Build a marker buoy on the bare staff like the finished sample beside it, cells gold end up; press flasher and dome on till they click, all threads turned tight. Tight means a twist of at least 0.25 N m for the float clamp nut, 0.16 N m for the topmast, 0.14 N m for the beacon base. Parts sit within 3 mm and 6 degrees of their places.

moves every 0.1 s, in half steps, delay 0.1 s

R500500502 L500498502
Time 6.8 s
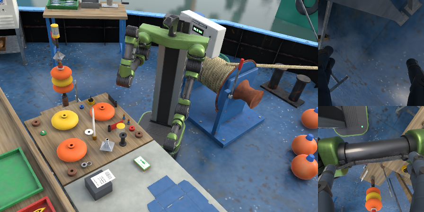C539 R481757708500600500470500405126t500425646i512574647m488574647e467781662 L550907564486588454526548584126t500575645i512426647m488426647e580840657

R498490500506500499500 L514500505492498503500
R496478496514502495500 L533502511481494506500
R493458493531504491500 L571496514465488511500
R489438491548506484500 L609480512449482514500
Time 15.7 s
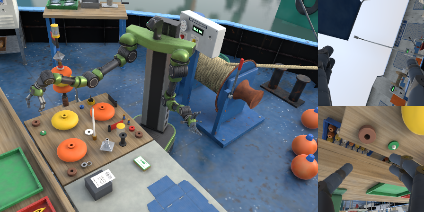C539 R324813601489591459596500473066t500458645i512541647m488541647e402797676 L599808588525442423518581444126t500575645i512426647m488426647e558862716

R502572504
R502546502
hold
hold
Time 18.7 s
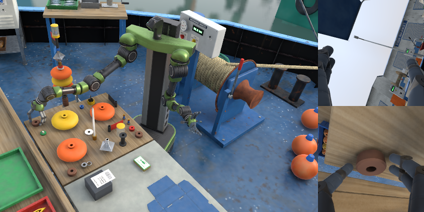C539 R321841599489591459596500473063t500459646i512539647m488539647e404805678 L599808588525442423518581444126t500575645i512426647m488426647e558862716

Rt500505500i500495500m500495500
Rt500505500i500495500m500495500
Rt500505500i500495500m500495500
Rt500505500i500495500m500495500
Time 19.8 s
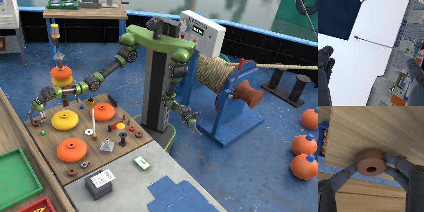C539 R321841599489591459596500473044t500469644i512531646m488530646e404805678 L599808588525442423518581444126t500575645i512426647m488426647e558862716

hold
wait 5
R502480502
R502462502
R502438502
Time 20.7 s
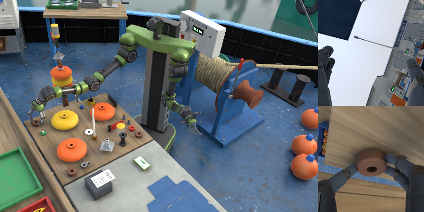C539 R321841599489591459596499473044t500469644i512531647m488530646e404805678 L599808588525442423518581444126t500575645i512426647m488426647e558862716

R502422502
R504416502
R504420502
R504442502
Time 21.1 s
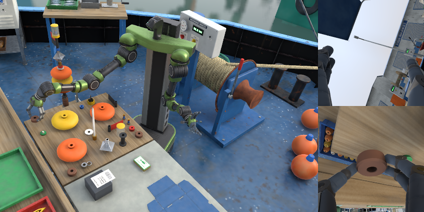C539 R321829599489591459596500473044t500469644i512531647m488530646e403801677 L599808588525441423518581444126t500575645i512426647m488426647e558862716

hold
hold
hold
Rt500535486i500469489
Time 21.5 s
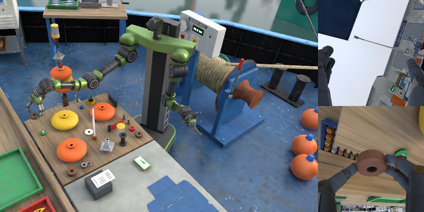C539 R321825599489591459596500473044t500469644i512531647m488530646e403799676 L599808588525442423518581444126t500575645i512426647m488426647e558862716

hold
R504492502
R504486502e500490498 L504492502e502494498
R502476502e500478498 L502480502e502482498
R502460500e500462498 L502464502e502466498
R502444502e500448498 L502448502e502454496
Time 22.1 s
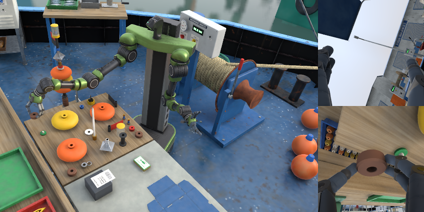C539 R321824599489591459596500473044t500469644i512531647m488530646e403798676 L599807588525441423518581444126t500575645i512426647m488426647e558861716

R504428502e498436498 L504434500e503448492
R504428502e500434498 L504434500e503444492
R504430502e500436498 L504438500e502442496
R504436502e500438498 L504442502e500442498
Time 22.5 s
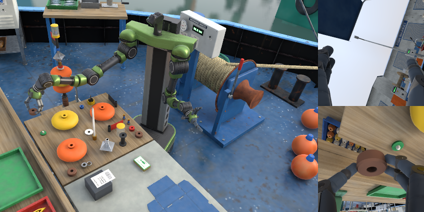C539 R321814599489591459596500473044t500469644i512531646m488530646e402790676 L599797588525441423518581444126t500575645i512426647m488426647e558854715

R502438502e500438498 L502442502e500442498
R502438502e500438498 L502442502e502442498
R502436502e500438498 L502442502e502442498
R502438502e500440498 L504442502e502442498
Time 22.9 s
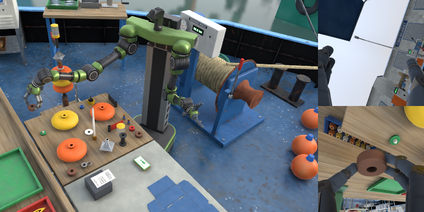C539 R321804599489591459596500473044t500469644i512531646m488530646e402779676 L599787588525442423518581444126t500575645i512426647m488426647e558843715

R504436502e500440498 L504442502e500442498
R504438502e500440498 L504444502e500442498
R504438502e500440498 L504442500e502442498
R504440502e500438498 L504444500e502442500
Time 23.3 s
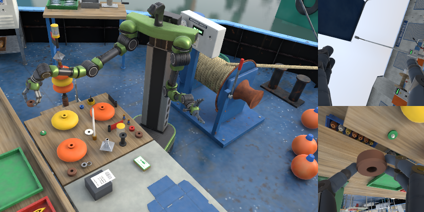C539 R321795599489591459596500473044t500469644i512531646m488530646e402770676 L599778588525442423518581444126t500575645i512426647m488426647e558834715

R502446502e502442500 L504450500e500440504
R502458502e502454500 L502464502e499450506
hold
R504488502 L502492502
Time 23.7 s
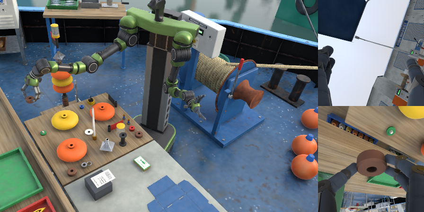C539 R321789599489591459596500473044t500469644i512531646m488530646e403763676 L599772588525442423518581444126t500575645i512426647m488426647e558826716

hold
hold
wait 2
R509500537500502502500
R516508574500506502500
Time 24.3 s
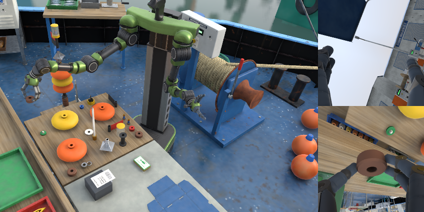C539 R321789599489591459596500473044t500469644i512531646m488530646e403763676 L599772588525442423518581444126t500575645i512426647m488426647e558825716

R528518617500510500500
R540524644500512500500
R554526661500514500500
R564528668500512500500
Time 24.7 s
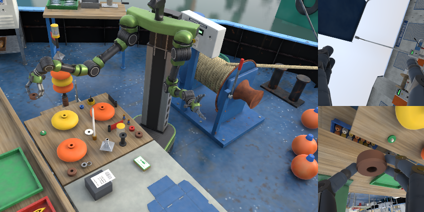C539 R324791612487590459595500469044t500469644i512531647m488530646e405778683 L599772588525442423518581444126t500575645i512426647m488426647e558825716

R569528669500512500500
R573528669500510498500
R575526669502510498500
R577526669502508498500
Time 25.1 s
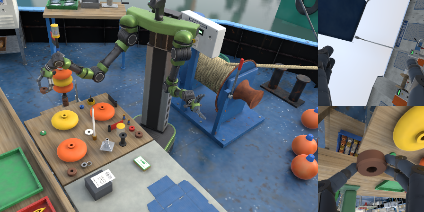C539 R333796638484590460593500463044t500469644i512531647m488530646e411798697 L599772588525441423518581444126t500575645i512426647m488426647e558825716

R577524669502508498500
R578526667500510498500
R578524667500510500500
R578526667500510500500t500534487m500470489
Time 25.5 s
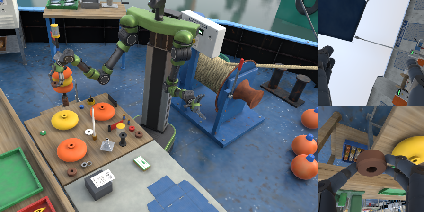C539 R343800663482590461591500459044t500469644i512531647m488530646e420811711 L599772588525441423518581444126t500575645i512426647m488426647e558825716

R576524665502510500500
R574524661502510498500
R567520648502510498500
R561518634500508498500
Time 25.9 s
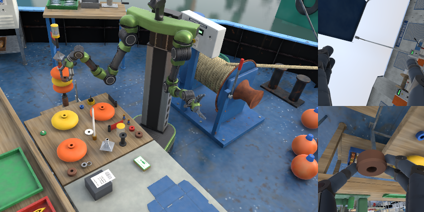C539 R355805691480590462588500453044t500469644i512531646m488530646e434822727 L599772588525441423518581444126t500575645i512426647m488426647e558825716

R548512611500506500500
R538510588500504500500
R527504557
hold
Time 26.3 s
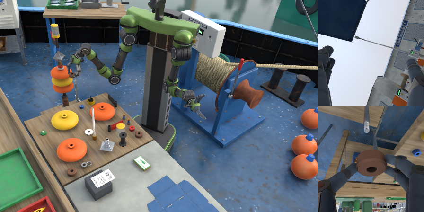C539 R362808708479590463587500450044t500469644i512531646m488530646e441825734 L599772588525441423518581444126t500575645i512426647m488426647e558826715

hold
hold
hold
hold
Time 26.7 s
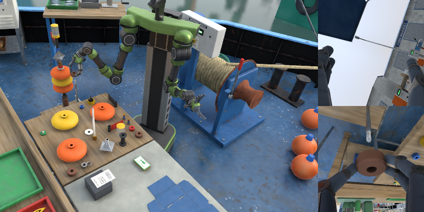C539 R363808710479590463587500450044t500469644i512531646m488530646e442825735 L599772588525442423518581444126t500575645i512426647m488426647e558826715

R502496502500502500500
R502502504
R503510508500500498500
R505518512
R507522515500500498500
R505524512
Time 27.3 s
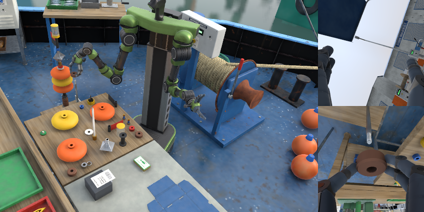C539 R363810711479591463587499450044t500469644i512531646m488530646e444826735 L599772588525442423518581444126t500575645i512426647m488426647e558826715

R505526510500500498500
R503526508
R503528506
R504528504
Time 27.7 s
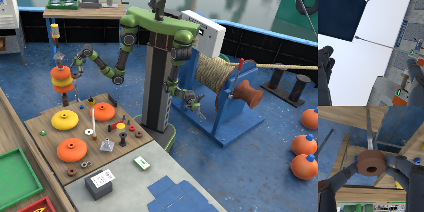C539 R364815713480591464587499450044t500469644i512531646m488530646e448827737 L599772588525442423518581444126t500575645i512426647m488426647e558826715

R504528502
R504528502
R502530502
R502536502
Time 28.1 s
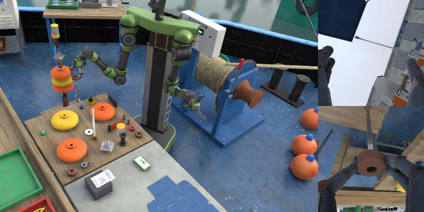C539 R364819713480591464587498450044t500469644i512531646m488530646e451827737 L599772588525442423518581444126t500575645i512426647m488426647e558826715

R502542502
R502548500
R504552500
R502560500
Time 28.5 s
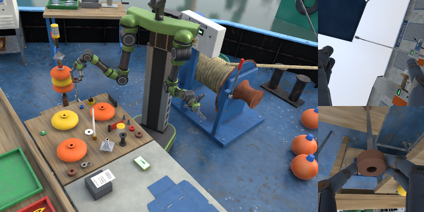C539 R364825713481591464587498450044t500469644i512531646m488530646e456828738 L599772588525442423518581444126t500575645i512426647m488426647e558826715

R502576502
R502594502
R502614502
R504628502
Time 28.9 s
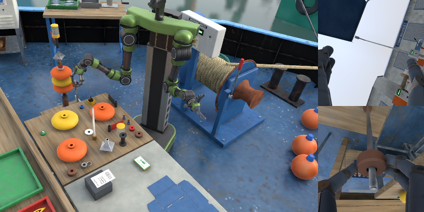C539 R364837713481591464587498450044t500469644i512531646m488530646e463828740 L599772588525442423518581444126t500575645i512426647m488426647e558826715

R504636502
R504640502
R502642502
R502642502
